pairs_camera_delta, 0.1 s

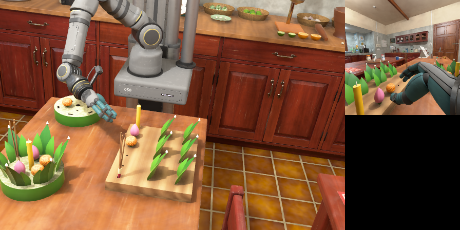R -182 1 1125, 75 65 17, 4 21 -98, 42, tips 13 12 104, 18 67 105, 3 66 105. Camera 678, 9 -86 -49

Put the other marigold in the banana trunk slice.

position x=+32 y=+31 z=-24 rotation rx=-3.3 ry=-2.6 rz=-0.2 grip=-1 thumb thumb_x=+0 thumb_y=+0 thumb_z=+0 index index_x=+0 index_y=+0 index_z=+0
